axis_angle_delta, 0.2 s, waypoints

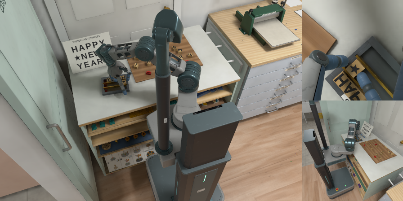R 488 241 40, -3 -30 -95, 12 94 -31, 30, tips 0 -24 157, 121 0 141, 0 25 158, -120 0 142. Base. Camera -623 350 1206, 60 -15 -78, -30 -95 -5

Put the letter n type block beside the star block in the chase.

position: 0.1 0.5 1.0; gripper: 2.9; thumb: 0.0 0.1 0.0; index: 0.2 0.0 -0.2; middle: 0.0 0.0 0.0; ring: -0.3 0.0 -0.4
base: 0.0 0.0 0.0
